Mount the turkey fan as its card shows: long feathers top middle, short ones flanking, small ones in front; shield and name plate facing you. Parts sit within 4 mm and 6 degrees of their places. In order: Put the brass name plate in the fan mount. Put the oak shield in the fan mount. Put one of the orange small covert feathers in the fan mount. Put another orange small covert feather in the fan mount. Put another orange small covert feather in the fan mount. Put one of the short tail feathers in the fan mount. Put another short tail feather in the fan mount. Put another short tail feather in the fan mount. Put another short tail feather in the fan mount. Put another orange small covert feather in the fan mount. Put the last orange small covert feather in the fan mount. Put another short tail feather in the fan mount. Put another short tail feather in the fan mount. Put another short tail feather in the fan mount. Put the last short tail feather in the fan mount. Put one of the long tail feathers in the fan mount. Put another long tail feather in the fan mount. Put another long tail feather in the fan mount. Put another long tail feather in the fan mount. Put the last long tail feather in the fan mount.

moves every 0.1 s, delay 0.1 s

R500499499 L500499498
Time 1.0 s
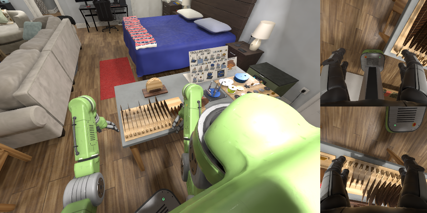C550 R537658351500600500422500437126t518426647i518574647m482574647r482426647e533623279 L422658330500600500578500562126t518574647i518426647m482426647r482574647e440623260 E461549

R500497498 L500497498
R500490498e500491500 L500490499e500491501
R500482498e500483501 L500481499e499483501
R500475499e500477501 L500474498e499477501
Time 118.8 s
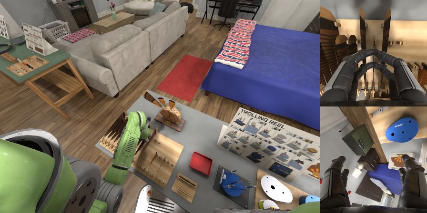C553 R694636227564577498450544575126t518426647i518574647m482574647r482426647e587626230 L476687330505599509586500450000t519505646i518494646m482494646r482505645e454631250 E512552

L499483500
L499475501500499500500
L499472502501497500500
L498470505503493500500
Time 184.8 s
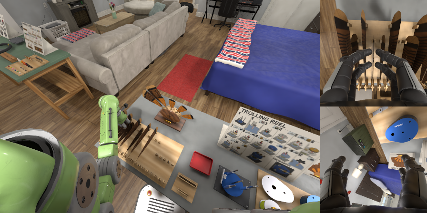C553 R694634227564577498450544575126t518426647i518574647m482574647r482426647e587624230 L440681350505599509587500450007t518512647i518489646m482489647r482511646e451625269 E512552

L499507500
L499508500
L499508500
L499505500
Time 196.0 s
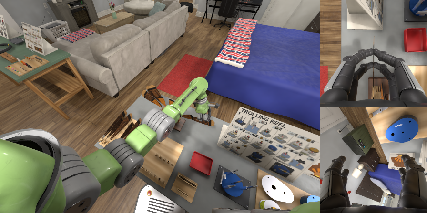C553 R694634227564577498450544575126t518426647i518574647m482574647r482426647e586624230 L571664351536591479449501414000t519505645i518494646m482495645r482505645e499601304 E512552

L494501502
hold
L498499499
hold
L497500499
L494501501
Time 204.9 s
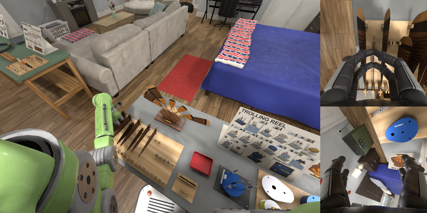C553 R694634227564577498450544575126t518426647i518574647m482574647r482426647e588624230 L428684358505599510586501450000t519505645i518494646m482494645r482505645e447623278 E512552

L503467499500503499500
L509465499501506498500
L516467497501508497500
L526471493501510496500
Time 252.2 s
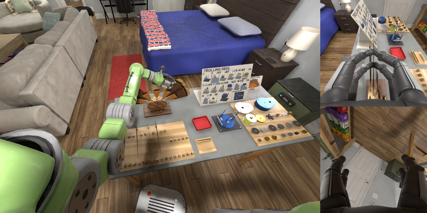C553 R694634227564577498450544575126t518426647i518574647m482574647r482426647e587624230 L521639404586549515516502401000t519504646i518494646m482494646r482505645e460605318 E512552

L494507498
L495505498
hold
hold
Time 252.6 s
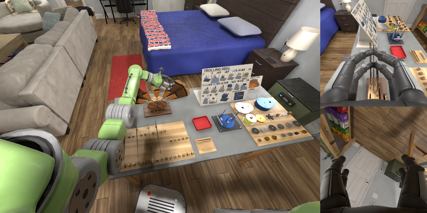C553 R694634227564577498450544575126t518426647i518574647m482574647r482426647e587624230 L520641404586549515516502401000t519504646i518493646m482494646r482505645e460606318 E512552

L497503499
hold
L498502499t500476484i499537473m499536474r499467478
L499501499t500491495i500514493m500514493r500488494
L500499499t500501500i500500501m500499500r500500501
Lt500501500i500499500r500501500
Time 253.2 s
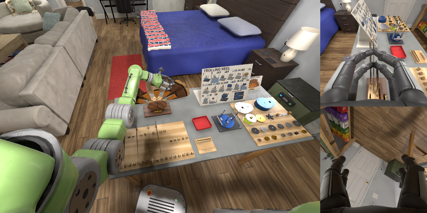C553 R694634227564577498450544575126t518426647i518574647m482574647r482426647e587624230 L519641404586549515516502401000t519505646i518493646m482494646r482506645e459606318 E512552

L498498498t500501500i500499500m500499500r500501500
L492494497t500501499i500499499m500499499r500501499
L487490496t500505499i500496499m500496499r500504499
L484488494500499500500t500506500i500494500m500494500r500506500
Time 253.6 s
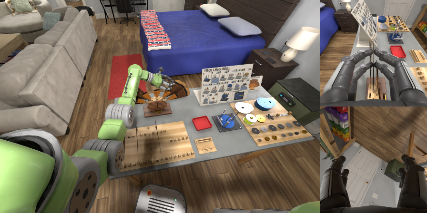C553 R694634227564577498450544575126t518426647i518574647m482574647r482426647e587624229 L519641404586549515516502401001t519507646i518491646m482492646r482508646e459606317 E512552

L483488491499498501500m500495501r500505501
L487492487496495503500i500498501r500502501
L492496483494492504500
L495498479493489505500i500501500
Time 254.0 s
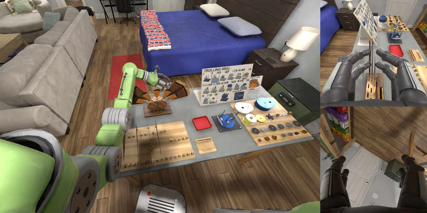C553 R694633227564577498450544575126t518426647i518574647m482574647r482426647e587624229 L513636400584552517520500402012t519513646i518486646m482487647r482513646e457608312 E512552

L495499476491487506500
L494501475490486506500
L492503476490486506500
L491506478490486507500
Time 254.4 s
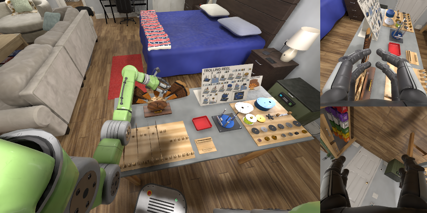C553 R694634227564577498450544575126t518426647i518574647m482574647r482426647e587624230 L510637391575561526539491408011t519513646i518486647m482486647r482513646e458613300 E512552

L489509479490486507500
L488511480490486507500
L487512480490485507500
L487512480489485507500
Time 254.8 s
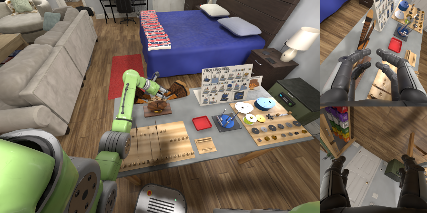C553 R694634227564577498450544575126t518426647i518574647m482574647r482426647e587624230 L506641383562572531559483421011t519513646i518486646m482486647r482513646e459615289 E512552

L487512480489485507500
L487513481490486507500
L487513481490486507500
L487513481490485507500
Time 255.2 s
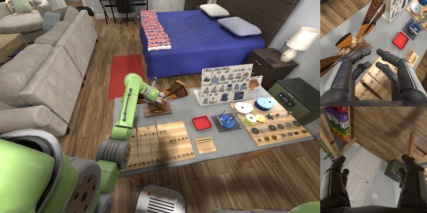C553 R694634227564577498450544575126t518426647i518574647m482574647r482426647e587624230 L500646375547582531576479439011t519513646i518486646m482486647r482513646e459616282 E512552

L486513481490485507500
L486514481490485507500
L486514482489485507500
L487514482489486507500
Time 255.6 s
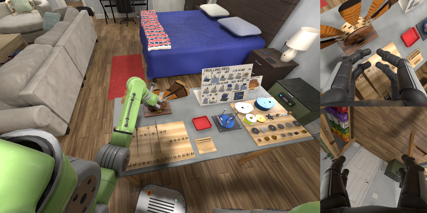C553 R694634227564577498450544575126t518426647i518574647m482574647r482426647e587624230 L494652367532591528590480461011t519513646i518486646m482486647r482513646e460615276 E512552

L487514482490486507500t500498500i500502500m500502500r500498500
L486515481490485507500t500496499i500507498m500507498r500494498
L486514481490485507500t500499500i500502500m500502500r500499500
L486515481490486506500t500496498i500507497m500508497r500493497
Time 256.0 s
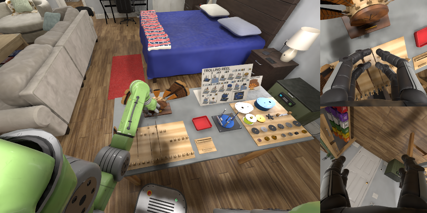C553 R694634227564577498450544575126t518426647i518574647m482574647r482426647e587624230 L489659359517597519598486484008t519512646i518488646m482488646r482511646e460613274 E512552

L486516483490486506500t500501501i500498501m500498501r500502501
L487516485491487506500
L489516486492489506500
L491518488493491505500
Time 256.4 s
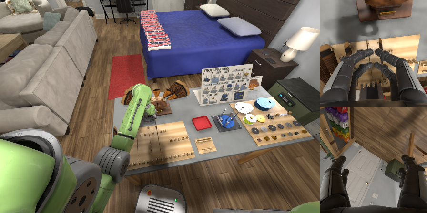C553 R694634227564577498450544575126t518426647i518574647m482574647r482426647e587624230 L483666352506600507600494506005t519511646i518490646m482490646r482510646e460612273 E512552

L493520491495493503500
L495520494497495502500
L497519497
L498517498
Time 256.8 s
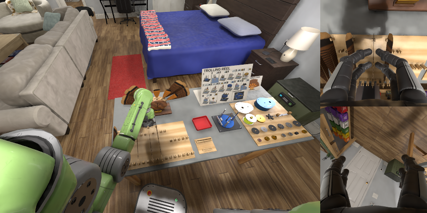C553 R694634227564577498450544575126t518426647i518574647m482574647r482426647e587624230 L480674348500600500598500518007t519512647i518489646m482489647r482511646e460613273 E512552

L499513499
L499506500501501499500
hold
L499500499
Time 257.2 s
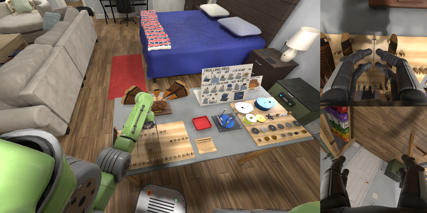C553 R694634227564577498450544575126t518426647i518574647m482574647r482426647e587624230 L480680348500600500598500518007t519512647i518489646m482489647r482511646e460615273 E512552

hold
hold
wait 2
L499502499
L499505499500499500500
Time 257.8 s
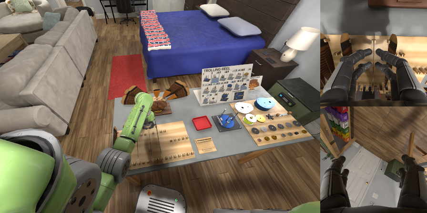C553 R694634227564577498450544575126t518426647i518574647m482574647r482426647e587624230 L480680348500600500598500517007t519512647i518489646m482489647r482511646e460615273 E512552

L499507500
L498507500
L498507499
L498505499
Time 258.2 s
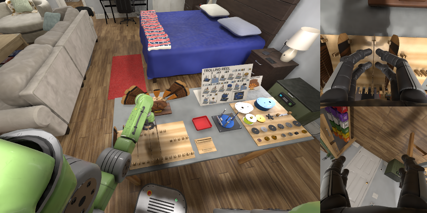C553 R694634227564577498450544575126t518426647i518574647m482574647r482426647e587624230 L480683348500600500598500518007t519512647i518489646m482489647r482511646e460616273 E512552

L499502499
hold
L499500499t500497500i500502500m500503500r500498500
Lt500495500i500505500m500505500r500496500
Lt500495500m500505500r500495500
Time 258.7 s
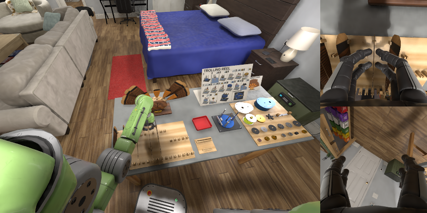C553 R694634227564577498450544575126t518426647i518574647m482574647r482426647e587624230 L480684348500600500598500518007t519511647i518489647m482489647r482511646e460617273 E512552

Lt500495500i500505500m500505500r500495500
L498500499t500499499i500501499m500502499r500499499
Lt500486493i500520490m500520489r500482490
Lt499474484i500536475m500537474r500465476
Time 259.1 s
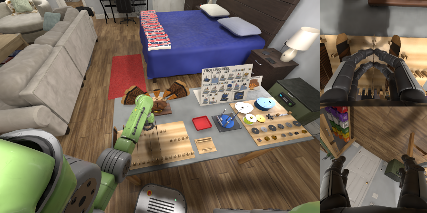C553 R694634227564577498450544575126t518426647i518574647m482574647r482426647e587624230 L480684348500600500598500518000t519507647i518492647m482492647r482508647e460617273 E512552

Lt499467476i500544463m500545462r500456464
Lr500458465
L499498499t500468477
L499491499t500469477r500459466
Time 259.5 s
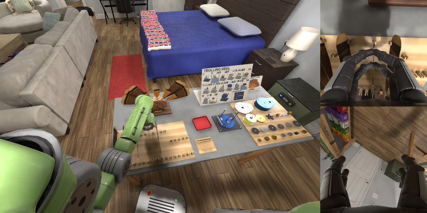C553 R694634227564577498450544575126t518426647i518574647m482574647r482426647e587624230 L480684348500600500598500518000t518505646i518494646m482494646r482505645e460617273 E512552

L500482499
L501475500501501500500
L502472501501503499500
L507470502503506498500
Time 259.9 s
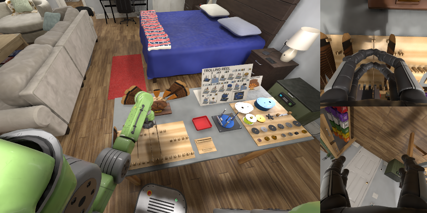C553 R694634227564577498450544575126t518426647i518574647m482574647r482426647e587624230 L481677348500600501599500517000t519505645i518494646m482494646r482505645e460614273 E512552

L511468504505508497500
L515466505507510496500
L517464506508513495500
L519463506508514494500
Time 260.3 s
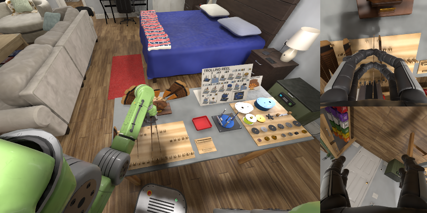C553 R694634227564577498450544575126t518426647i518574647m482574647r482426647e587624230 L486663350505599509600494504000t519505645i518494646m482494646r482505645e461611271 E512552

L520463506509515494500
L520463507509515494500
L520464507509514494500
L521464508509514493500
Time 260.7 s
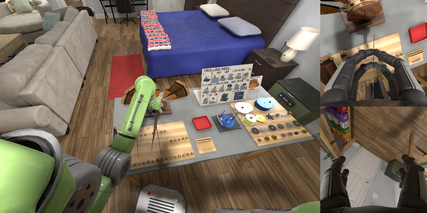C553 R694634227564577498450544575126t518426647i518574647m482574647r482426647e587624230 L496647354517597520597487481000t519505645i518494646m482494646r482505645e461610272 E512552

L521464508509515493500
L520465507510515494500
L520465507510515494500
L520465507509515494500
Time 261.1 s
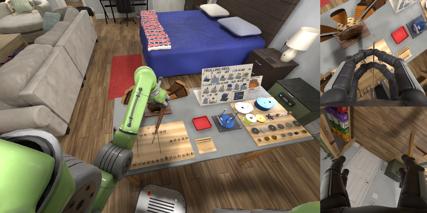C553 R694634227564577498450544575126t518426647i518574647m482574647r482426647e587624230 L506632357530591528589483458000t518505645i518494646m482494646r482505645e463609274 E512552

L520465508509514494500
L519465508510514493500
L520465509510515493500
L520467509509515494500
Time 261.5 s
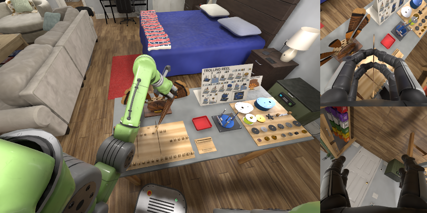C553 R694634227564577498450544575126t518426647i518574647m482574647r482426647e587624230 L515617361545584532576483437000t518505645i518494646m482494646r482505645e465606279 E512552

L520468510509515494500
L520470512509515493500
L521473515509515493500
L522475517509515493500t500470479i500544463
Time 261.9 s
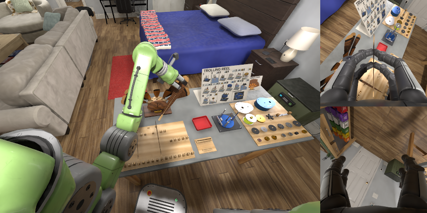C553 R694634227564577498450544575126t518426647i518574647m482574647r482426647e587624230 L525603366559575531559487420000t518504645i518494646m482494646r482505645e467601287 E512552

L522477518508515493500
L521478518508514493500
L521479518508514493500
L519481517507513493500
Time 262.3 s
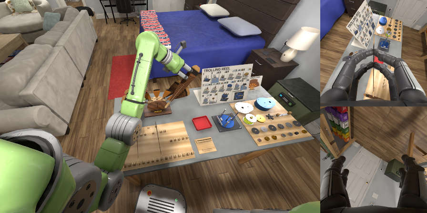C553 R694634227564577498450544575126t518426647i518574647m482574647r482426647e587624230 L535593374571566524539492408000t518505645i518494646m482494646r482505645e470596297 E512552

L517484515506511494500
L513488512505509495500
L510490509505507496500
L507492506504505497500
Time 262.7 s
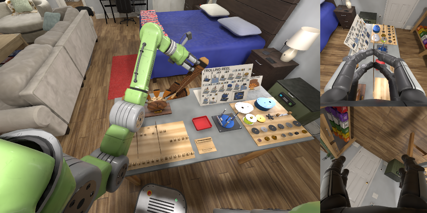C553 R694634227564577498450544575126t518426647i518574647m482574647r482426647e587624230 L543587380579559517522497403000t518505645i518494646m482494646r482505645e472590306 E512552

L504494504503504498500
L502497501
L500498500
hold
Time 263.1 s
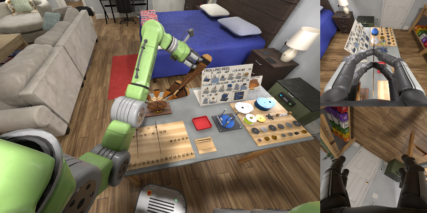C553 R694634227564577498450544575126t518426647i518574647m482574647r482426647e587624230 L546585382581556515518500402000t518505645i518494646m482494646r482505645e473588309 E512552

L498499499
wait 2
L498500499
hold
Lt501470479i499544462m499544463r499459467
hold
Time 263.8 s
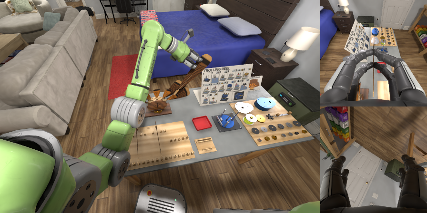C553 R694634227564577498450544575126t518426647i518574647m482574647r482426647e587624230 L545585382581556515518500402000t519505645i518494646m482494646r482505645e473588309 E512552

hold
L492501507501500499500
L485504516502501499500
L478506525502501498500
L473508531503501497500
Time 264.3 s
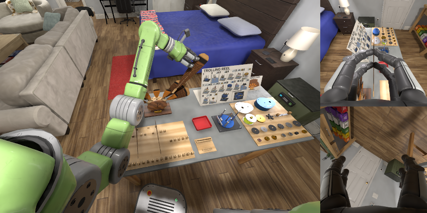C553 R694634227564577498450544575126t518426647i518574647m482574647r482426647e587624230 L542586387582555515517502401000t519505645i518494646m482494646r482505645e472588311 E512552

L469511535504501496500
L467515535504501496500
L469519529502500496500
L473522522501499495500
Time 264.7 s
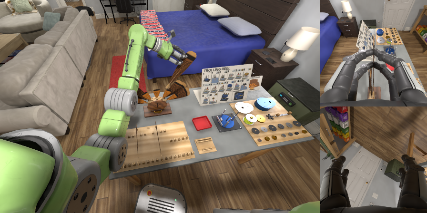C553 R694633227564577498450544575126t518426647i518574647m482574647r482426647e587624229 L529592402585550516515505401000t519505645i518494646m482494646r482505645e466586319 E512552

L479525514500499495500
L484527507500499495500
L488525502499499496500
L490522500499499497500
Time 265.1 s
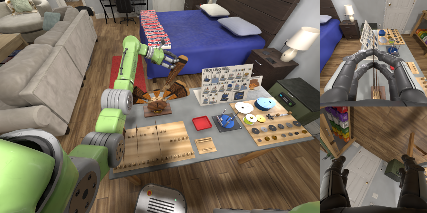C553 R694634227564577498450544575126t518426647i518574647m482574647r482426647e587624229 L522603408588544516516504401000t519505645i518494646m482494646r482505645e460590322 E512552

L492518498499500497500
L494517496
L494513496500500499500
L494511496500500499500
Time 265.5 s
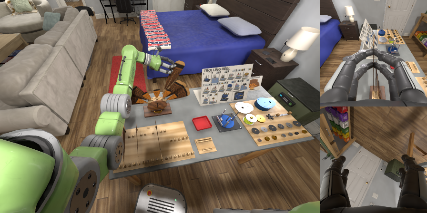C553 R694634227564577498450544575126t518426647i518574647m482574647r482426647e587624229 L519611407590541516517502401000t519505645i518494646m482494646r482505645e458595321 E512552

L495509497
L496508498
L496506499
L496505499
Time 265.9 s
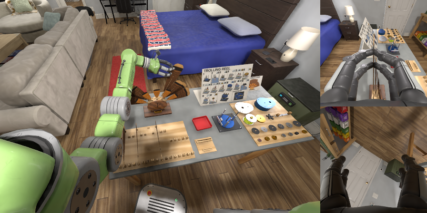C553 R694634227564577498450544575126t518426647i518574647m482574647r482426647e587624230 L517615407590541516517502401000t519505645i518494646m482494646r482505645e458597320 E512552

hold
L498501498
Li499544461
hold
